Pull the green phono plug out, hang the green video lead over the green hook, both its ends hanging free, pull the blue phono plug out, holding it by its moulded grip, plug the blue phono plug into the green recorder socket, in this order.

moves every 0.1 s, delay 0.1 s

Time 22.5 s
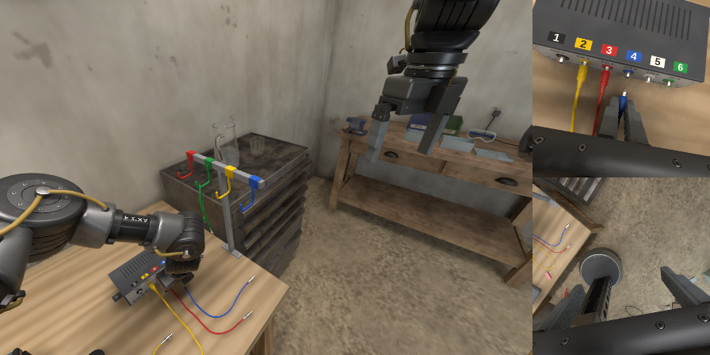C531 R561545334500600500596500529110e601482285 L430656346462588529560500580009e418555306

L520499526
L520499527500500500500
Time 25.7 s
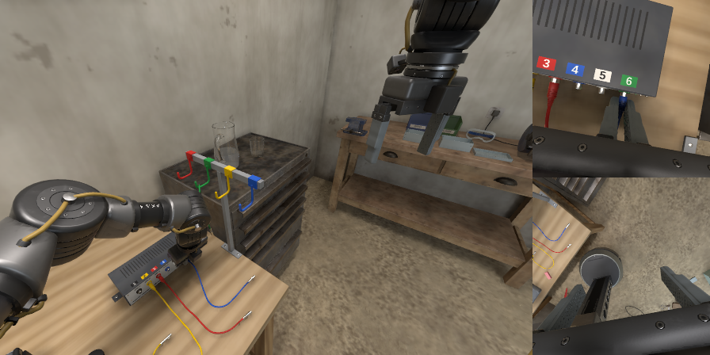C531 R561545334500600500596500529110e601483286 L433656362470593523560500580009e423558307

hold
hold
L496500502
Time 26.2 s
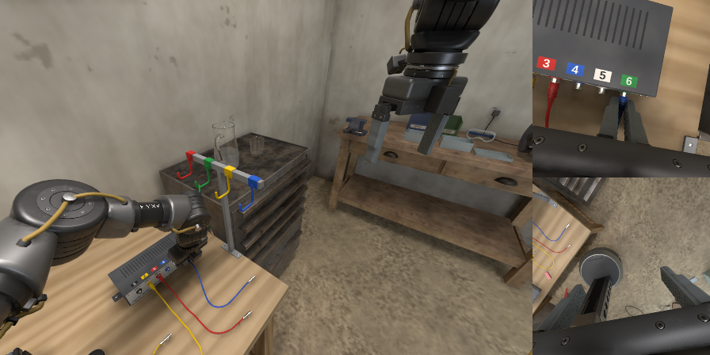C531 R561545334500600500596500529110e601482285 L433656362469592523560500580009e423558307

hold
L502499497
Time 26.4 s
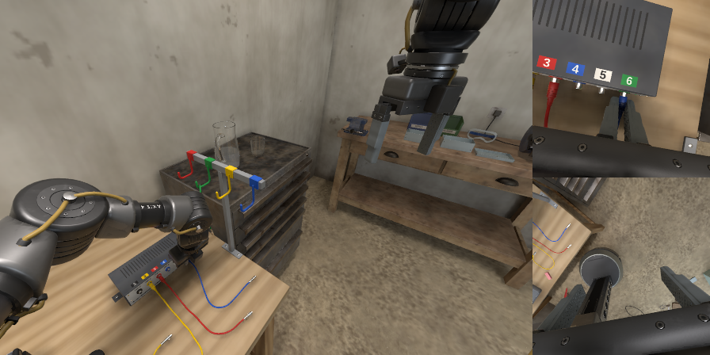C532 R561545334500600500596500529110e601482285 L434656361468592524560500580009e424558306

hold
L502499498
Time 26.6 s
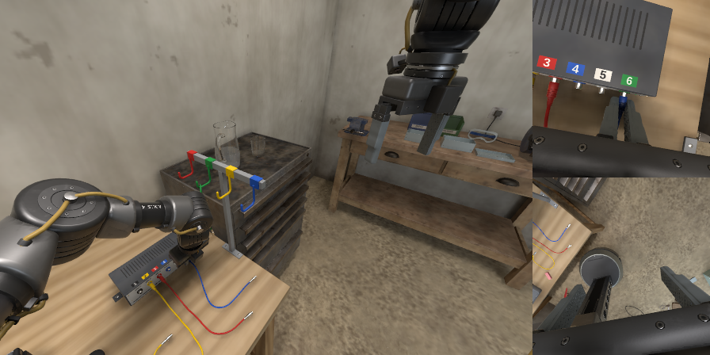C532 R561545334500600500596500529110e601482285 L434656361468592524560500580009e424558306

L502499498499500500510
R501499498 L501499499
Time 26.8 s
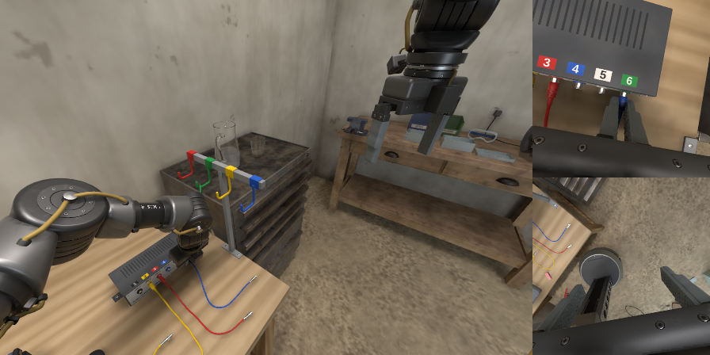C532 R561545334500600500596500529110e601482285 L434656361468592524560500580009e424558306

L500500500
hold
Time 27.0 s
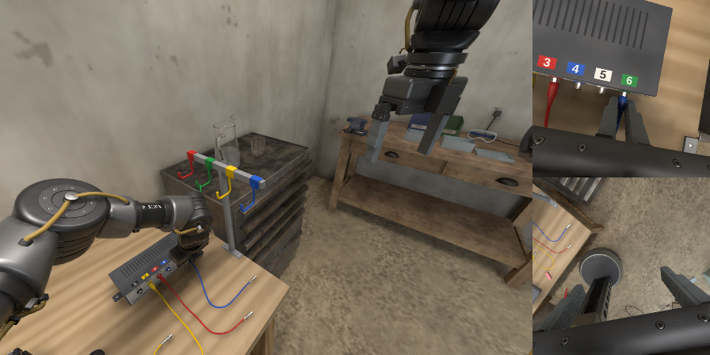C531 R561545334500600500596500529110e601482285 L434656362468592524560500580019e424558307

R499500501 L500496498
L503487496
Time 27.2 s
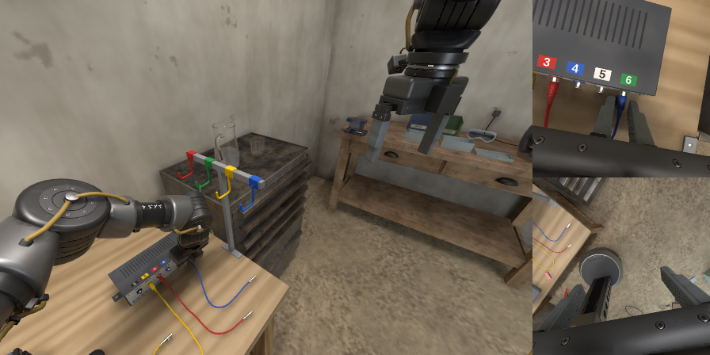C531 R561545334500600500596500529110e601482285 L434656362468592524560500580019e424558307

R499500500 L505479493500500500530
L506475490
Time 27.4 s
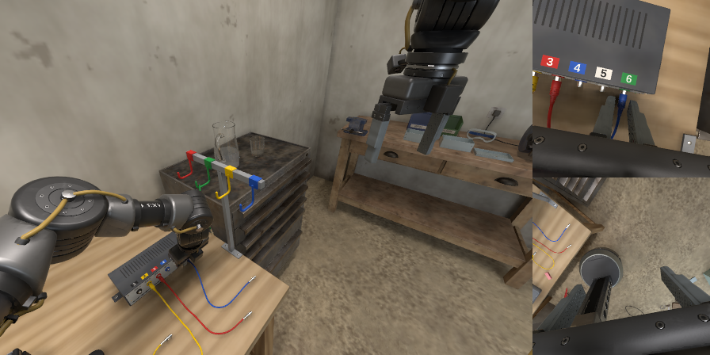C532 R561545334500600500596500529110e601482285 L435653361468592524560500580026e423554306

L505471486
L502470480
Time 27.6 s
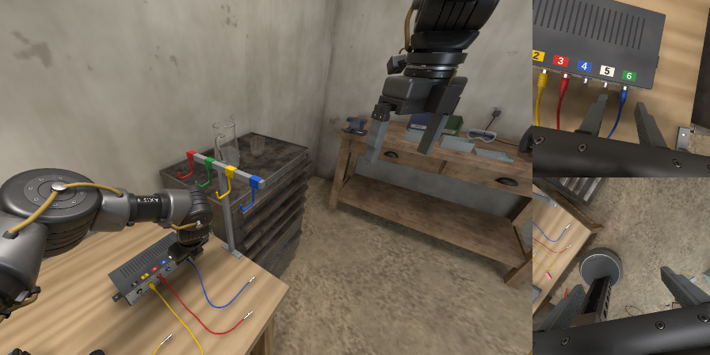C531 R561545334500600500596500529110e601482285 L436648359468592524560500580049e422550306

L499472479
L498477482
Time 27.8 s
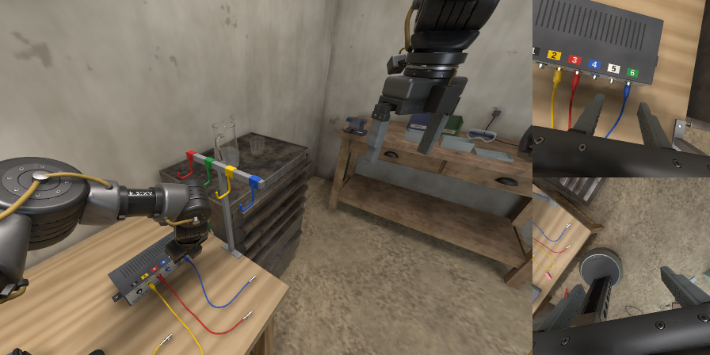C531 R561545334500600500596500529110e601482285 L436642354468592524560500580049e419545304

L499485488
hold
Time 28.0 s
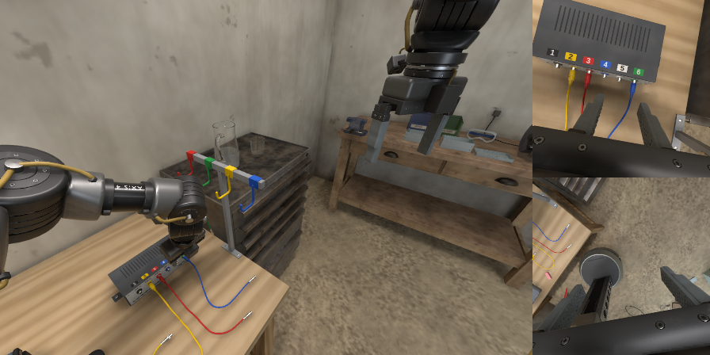C531 R561545334500600500596500529110e601482285 L436638351468592524561500580049e417541304

hold
hold
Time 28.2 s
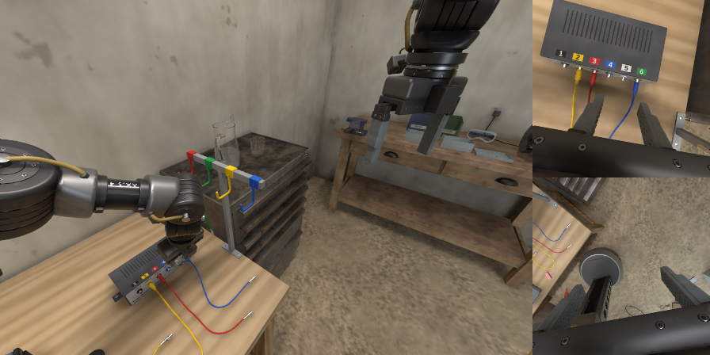C531 R561545334500600500596500529110e601482285 L436637351468592524560500580049e417541303

L500500500
hold
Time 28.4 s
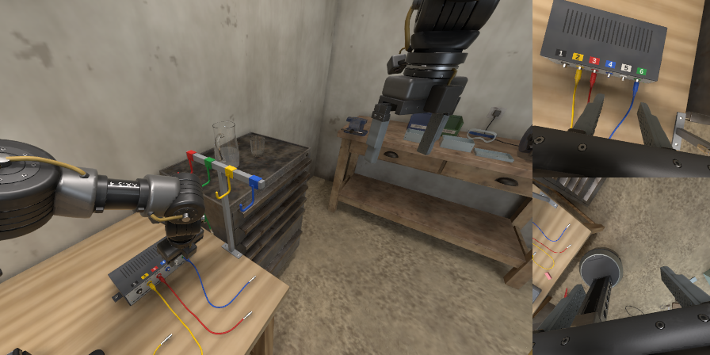C531 R561545334500600500596500529110e601482285 L436637350468592524560500580049e417541303

hold
hold
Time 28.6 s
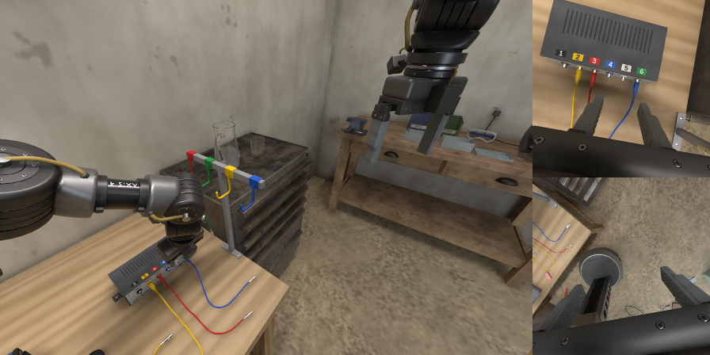C531 R561545334500600500596500529110e601482285 L436637351468592524560500580049e417541303

hold
hold
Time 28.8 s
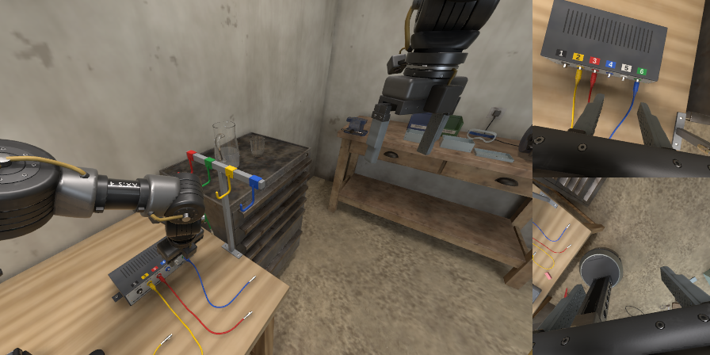C531 R561545334500600500596500529110e601482285 L436637351468592524560500580049e417541303

hold
hold
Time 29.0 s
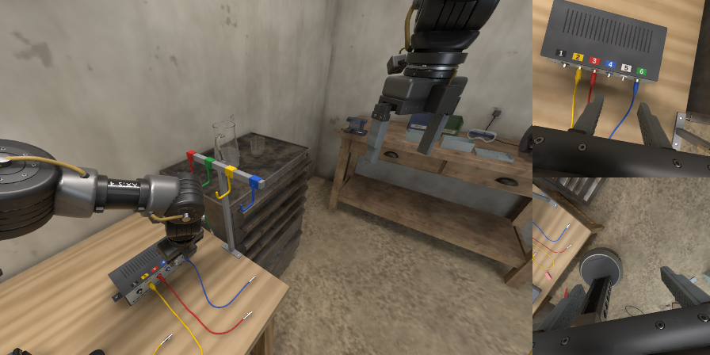C531 R561545334500600500596500529110e601482285 L436637351468592524560500580049e417541303

hold
hold
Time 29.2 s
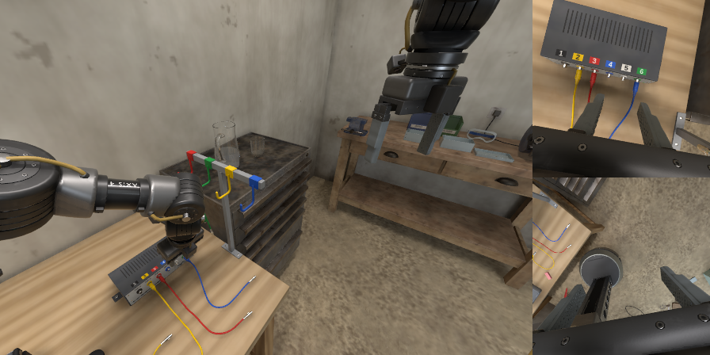C531 R561545334500600500596500529110e601482285 L436637351468592524560500580049e417541303

hold
hold
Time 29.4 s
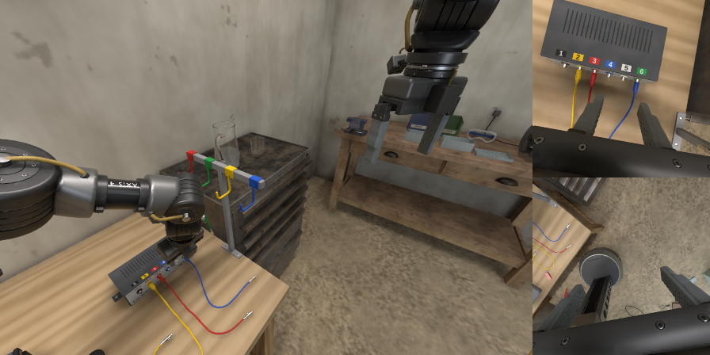C531 R561545334500600500596500529110e601482285 L436637351468592524560500580049e417541303

done
